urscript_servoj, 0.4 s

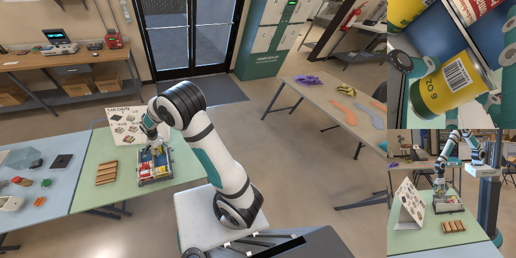R joints -32 37 104 0 38 32, 505 283 118, 0 0 -100, 100 1 0, 55, tips 0 -36 146, 97 -32 142, 21 29 147, -20 28 146, -89 -29 145. Torso joints 718. Base. Camera 16 169 879, 61 -16 -77, -26 -97 0
servoj([-0.5664, 0.6463, 1.8237, -0.0033, 0.6712, 0.5546])
rq_move(167)
set_thumb([0.000, -0.036, 0.146])
set_index([0.097, -0.032, 0.142])
set_middle([0.021, 0.029, 0.147])
set_ring([-0.020, 0.028, 0.146])
set_little([-0.089, -0.029, 0.145])
set_torso([0.718])
set_base([0.000, 0.000, 0.0000])

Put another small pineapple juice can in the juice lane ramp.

servoj([-0.5667, 0.7086, 1.8163, 0.0012, 0.6140, 0.5473])
rq_move(191)
set_thumb([0.000, -0.026, 0.143])
set_index([0.101, -0.033, 0.140])
set_middle([0.019, 0.020, 0.144])
set_ring([-0.019, 0.020, 0.144])
